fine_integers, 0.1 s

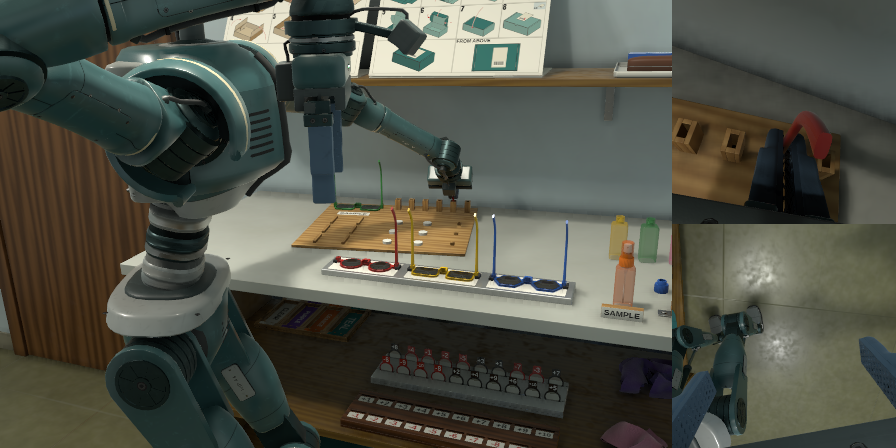R 252 -386 1199, 0 0 -100, -2 -100 0, 110. L 509 720 860, 17 72 -67, 97 -22 1, 4. Base. Camera 298 -1055 1365, -6 95 -31, 100 5 -5
25222,-38641,119921,-31413,349,-8,11000,50940,71994,85986,-19407,-15514,-8701,376,0,0,0

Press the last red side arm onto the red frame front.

25222,-38641,119922,-31413,349,-8,11000,50940,71994,86384,-19401,-15505,-8706,0,-3,-18,0
